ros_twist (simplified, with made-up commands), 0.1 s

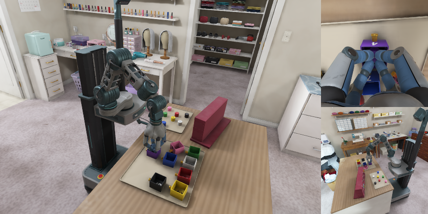R 437 -261 51, 0 0 -100, 72 69 0, 10, tips 0 -15 158, 15 0 158, 0 14 158, -14 0 158. Base. Camera 765 -961 744, -35 79 -50, 90 43 5

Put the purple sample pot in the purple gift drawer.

twist: {linear: {x: 0.000, y: 0.000, z: 0.000}, angular: {x: 0.00, y: 0.00, z: 0.00}}
gripper: {position: 0.019}
thumb: {thumb_x: 0.000, thumb_y: -0.015, thumb_z: 0.005}
index: {index_x: 0.010, index_y: 0.000, index_z: 0.005}
middle: {middle_x: 0.000, middle_y: 0.010, middle_z: 0.013}
ring: {ring_x: 0.000, ring_y: 0.000, ring_z: 0.000}
cmd_vel: {linear: {x: 0.000, y: 0.000}, angular: {z: 0.00}}
